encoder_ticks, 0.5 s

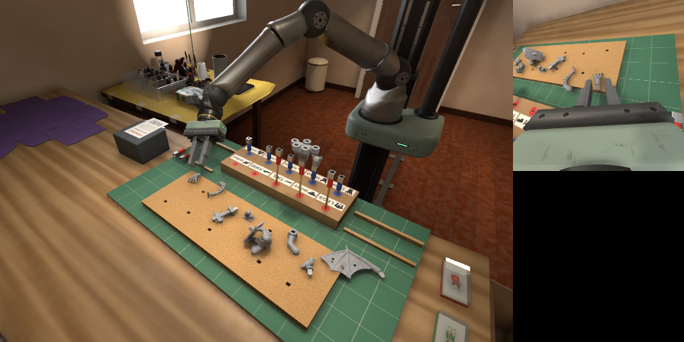R joints 43 56 6 73 -105 -48 -102, 716 -331 59, 80 33 -50, 26 -94 -21, 23. Torso joints 448. Base. Camera 1122 138 491, -66 -44 -61, -56 83 0
2532,2680,2116,2874,852,1505,891,23,448,0,0,2048

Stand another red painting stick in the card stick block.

2527,2632,2130,2958,948,1642,988,23,448,0,0,2048
